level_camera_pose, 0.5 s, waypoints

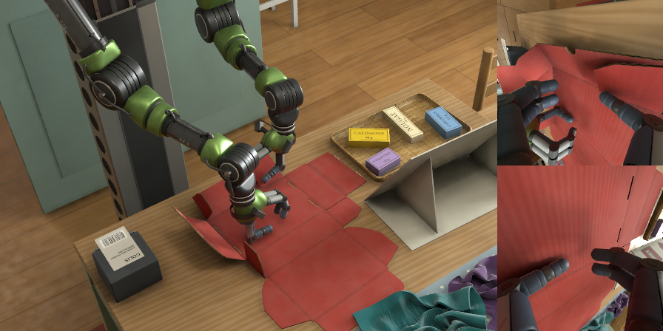R -18 1276 1163, 54 80 26, 60 -58 55, 29, tips 0 -24 129, 12 23 130, -12 23 131. L -67 1243 1288, -55 72 -42, 58 69 43, 57, tips 0 36 136, 12 -38 138, -12 -38 138. Base. Camera 1293, -5 68 73, 100 7 0
R496819541554580526560442555029t500500500i500500500m500500500 L483811572445572458558569543057t500500500i500500500m500500500 B500500500

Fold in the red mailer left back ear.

R495821541555579528559440555050t500480506i500499500m500500499 L503803564452574452564567538024t500481490i500518492m500518492
